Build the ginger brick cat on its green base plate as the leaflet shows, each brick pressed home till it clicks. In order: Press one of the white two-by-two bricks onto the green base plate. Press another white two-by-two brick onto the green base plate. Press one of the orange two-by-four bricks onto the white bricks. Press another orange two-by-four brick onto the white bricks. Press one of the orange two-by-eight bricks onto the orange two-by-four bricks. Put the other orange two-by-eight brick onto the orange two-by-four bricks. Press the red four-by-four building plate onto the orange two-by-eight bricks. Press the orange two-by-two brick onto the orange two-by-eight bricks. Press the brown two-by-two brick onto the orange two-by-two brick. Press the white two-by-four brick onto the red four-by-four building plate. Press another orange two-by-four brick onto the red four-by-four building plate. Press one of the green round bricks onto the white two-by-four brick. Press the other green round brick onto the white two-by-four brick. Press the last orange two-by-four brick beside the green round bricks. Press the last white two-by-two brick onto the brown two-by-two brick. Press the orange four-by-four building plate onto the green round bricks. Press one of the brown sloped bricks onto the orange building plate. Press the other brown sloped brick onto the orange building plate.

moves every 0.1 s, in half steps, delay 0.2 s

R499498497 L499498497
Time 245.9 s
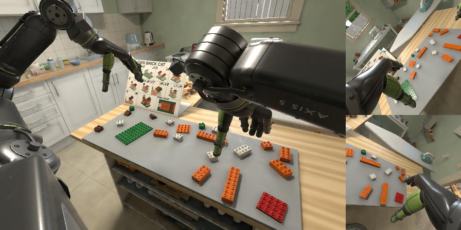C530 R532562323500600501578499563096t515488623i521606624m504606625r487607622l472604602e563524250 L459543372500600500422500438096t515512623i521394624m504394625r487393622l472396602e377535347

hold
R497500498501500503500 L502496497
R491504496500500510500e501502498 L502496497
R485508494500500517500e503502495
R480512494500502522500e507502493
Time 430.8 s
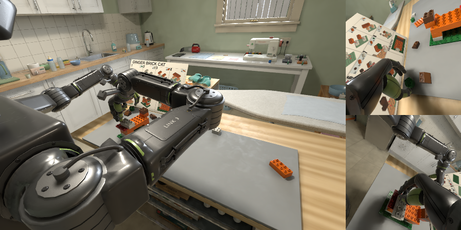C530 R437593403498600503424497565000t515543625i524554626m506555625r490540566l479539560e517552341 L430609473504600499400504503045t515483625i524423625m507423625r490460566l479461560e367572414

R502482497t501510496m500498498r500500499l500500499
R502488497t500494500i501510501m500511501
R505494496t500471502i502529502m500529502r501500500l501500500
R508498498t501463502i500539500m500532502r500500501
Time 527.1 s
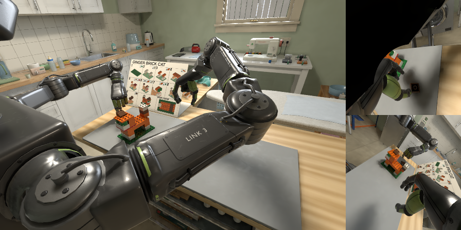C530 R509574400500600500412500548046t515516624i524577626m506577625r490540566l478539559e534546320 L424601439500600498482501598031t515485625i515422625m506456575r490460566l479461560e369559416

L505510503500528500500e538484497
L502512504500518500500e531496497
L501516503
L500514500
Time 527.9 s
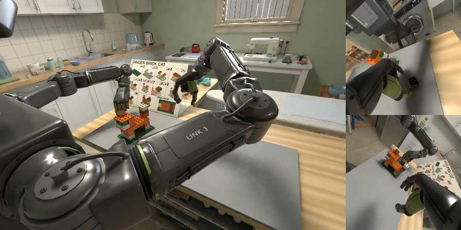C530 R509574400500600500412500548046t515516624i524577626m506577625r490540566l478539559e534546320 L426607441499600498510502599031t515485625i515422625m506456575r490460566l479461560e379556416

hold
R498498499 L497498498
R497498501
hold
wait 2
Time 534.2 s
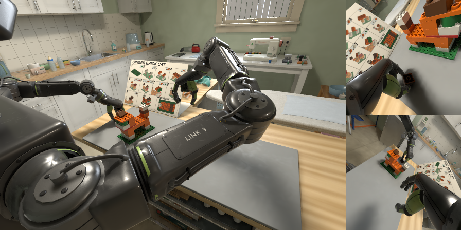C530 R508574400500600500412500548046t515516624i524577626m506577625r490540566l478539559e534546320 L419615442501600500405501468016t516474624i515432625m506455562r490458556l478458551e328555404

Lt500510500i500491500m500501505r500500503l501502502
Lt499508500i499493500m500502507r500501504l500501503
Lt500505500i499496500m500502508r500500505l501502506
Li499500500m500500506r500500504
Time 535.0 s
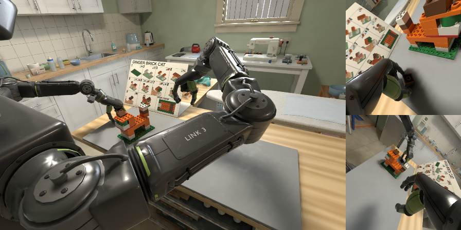C530 R508574400500600500412500548046t515516624i524577626m506577625r490540566l478539559e534546320 L419616442501600500405501468029t515484624i515423625m506457573r490458563l479460557e328555404

L497498505465500488500r500501501
L499498504465500488500r500501501
L499500504465500488500
L498500503465500488500r500501501
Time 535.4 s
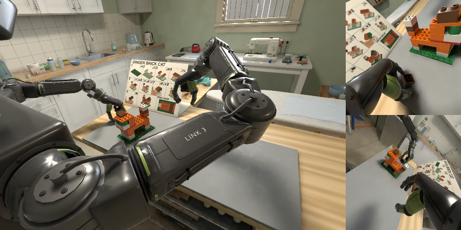C530 R509574400500600500412500548046t515516624i524577626m506577625r490540566l478539559e534546320 L419616442508597479405501468029t515484624i515423625m506457574r490459565l479461559e329557405

L498500503465500488500
L499502502465500488500
L499502502462500488500
L499502502464500489500
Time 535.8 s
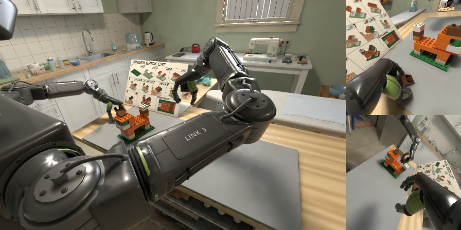C530 R508574400500600500412500548046t515516624i524577626m506577625r490540566l478539559e534546320 L419616443516589456405501468029t515484624i515423625m506457574r490460566l479460559e334561407

L499502502468500490500
L499502502472500491500
L500502500482500495500
L499500497489500498500
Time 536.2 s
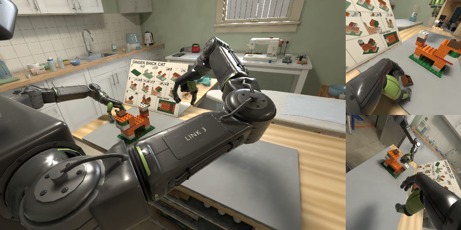C530 R508574400500600500412500548046t515516624i524577626m506577625r490540566l478539559e534546320 L419616443524570432405501468029t515484624i515423625m506457574r490460566l479460559e341567409

hold
L499498497498500499500e506512499
Le506512499
hold
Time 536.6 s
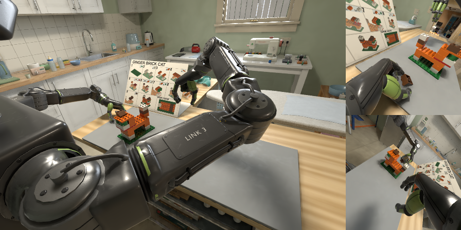C530 R508574400500600500412500548046t515516624i524577626m506577625r490540566l478539559e534546320 L419616443525564427405501468029t515484624i515423625m506457574r490460566l479460559e344570410

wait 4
L502496497
hold
hold
hold
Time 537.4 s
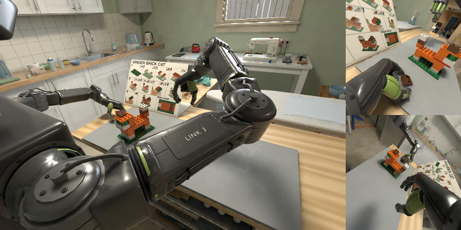C530 R508574400500600500412500548046t515516624i524577626m506577625r490540566l478539559e534546320 L419616443525564427405501468029t515484624i515423625m506457574r490460566l479460559e345571410

L503498499500498500500
L503500499500496500500t500494500i500506500
Lt500498500i500502500
Lt500492499i501508499m500500499r500500499l500500499
Lt501485497i502515497m500500497r500500497l500500497
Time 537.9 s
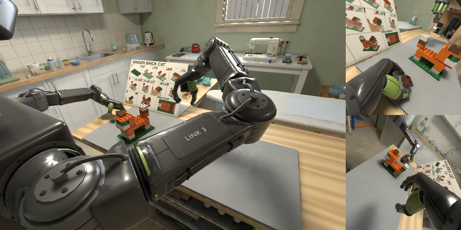C530 R508574400500600500412500548046t515516624i524577626m506577625r490540566l478539559e534546320 L419616443526564428406501466028t515483624i515424625m506457574r490460566l479460559e345571410

Lt501480495i502520495l501500497
Lt501483496i502516496m500500497r500500497
Lt501489498i501510498m500500497r500500497l501499498
L501492498m500500497l500500498
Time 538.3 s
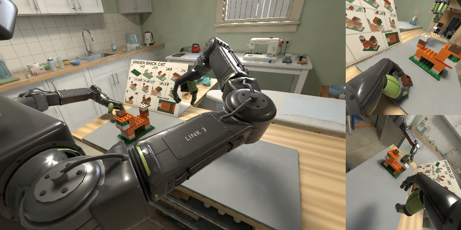C530 R508574400500600500412500548046t515516624i524577626m506577625r490540566l478539559e534546320 L419616443527564428406501466015t516474623i516433624m506457571r490460563l479460557e344571410

L499488497503500502500t501489498m500500497r500500497l500500498
L502482494515500506500t501487497i501513497m500500497r500500497l500500498
L502478494528500509500i501514496m500500497l500499498
L503478492534500511500t501486497i502515496m500500497r500499498l500499498
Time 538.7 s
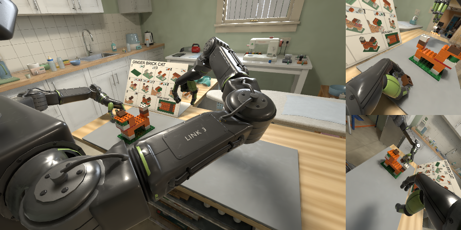C530 R509574401500600500412500548046t515516624i524577626m506577625r490540566l478539559e534546320 L419615443526566429406500466015t515474624i516432625m506457568r490460560l479460554e344571410

L501480491534500511500m500500497r500499498l500499498
L503482492534500511500t501485496m500499498
L502484494534500511500i502515496r499499499l500499499
L503488492534500511500t501484496i502516496m500499499
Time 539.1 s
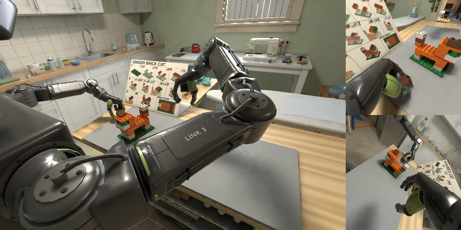C530 R508574400500600500412500548046t515516624i524577626m506577625r490540566l478539559e534546320 L419612443519583448406501466015t515474624i516433625m507456564r490459557l478459552e336565408

L501492491533500513500r499499499
L501494491533500513500i502517495r500498499
L503494492534500511500
L504496491534500511500t502483495
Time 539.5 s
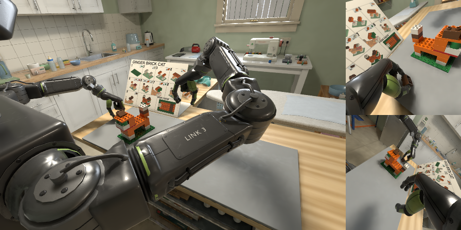C530 R508574400500600500412500548046t515516624i524577626m506577625r490540566l478539559e534546320 L419611442511595470406500467015t515474624i516433625m507455563r490458556l478458551e331560405

L502496489535500512500t502482495i502517495
L501496491535500512500e491482496
L503496492534502511500i502518494
L503496492533502513500
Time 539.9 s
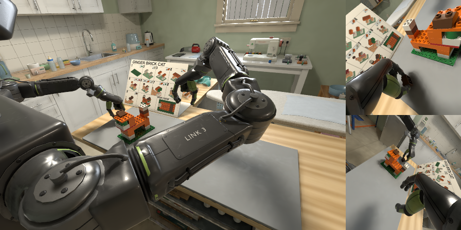C530 R508574400500600500412500548046t515516624i524577626m506577625r490540566l478539559e534546320 L419611442502600496406501467015t515474624i516433625m507455563r490457556l478458551e328557404

L502498489533500513500
L504498491534500511500
L503500492535500512500
L501500491535500512500
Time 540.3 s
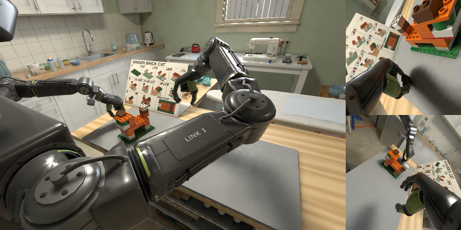C530 R509574400500600500412500548046t515516624i524577626m506577625r490540566l478539559e534546320 L420610441493597521405501467015t515474624i515433625m507455563r490457556l478458551e327555403

L501500491534500511500
L503500492534500511500
L503500492535500512500
L503502492535500512500
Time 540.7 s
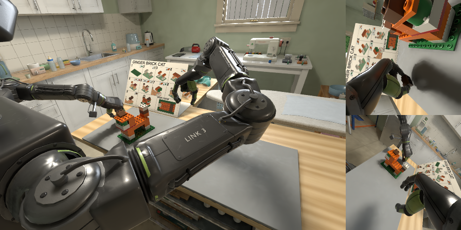C530 R509574400500600500412500548046t515516624i524577626m506577625r490540566l478539559e534546320 L420611441486589543405501467015t516474624i515433625m507455563r490457556l478458551e328557404

L503504492533500513500
L503508492533500513500
L502508494532500510500
L502508494520500506500
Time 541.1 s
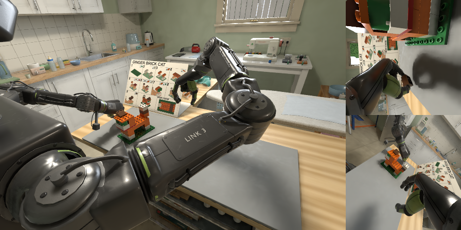C530 R509574400500600500412500548046t515516624i524577626m506577625r490540566l478539559e534546320 L420611440477571566405500467015t516474624i515433625m507455563r490457556l478458551e332560406

L501508496508500503500
L499508494
L501508491
L504506491t500481495
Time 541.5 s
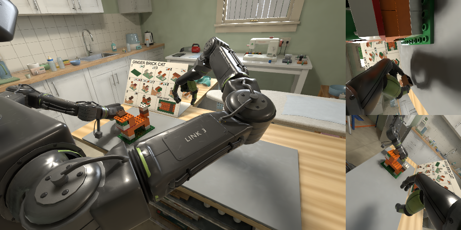C530 R509574400500600500412500548046t515516624i524577626m506577625r490540566l478539559e534546320 L420613440475562574405501467015t516474624i515433625m507455563r490457556l478458551e336564408

L504508491
L502510489
L502510489t502486496i503513496
Lt502495499i501504499
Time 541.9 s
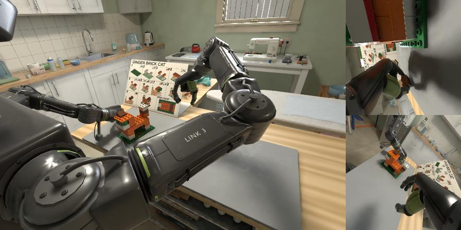C530 R509574400500600500412500548046t515516624i524577626m506577625r490540566l478539559e534546320 L421615438475562575405501467015t513474624i515434625m507455563r490457556l478458551e337565408

R499498497 Lt501501500i500499500
Lt501503500i499497500
Lt500505500i499495500
Lt501510500i500489500m500501505r500502504l501502502
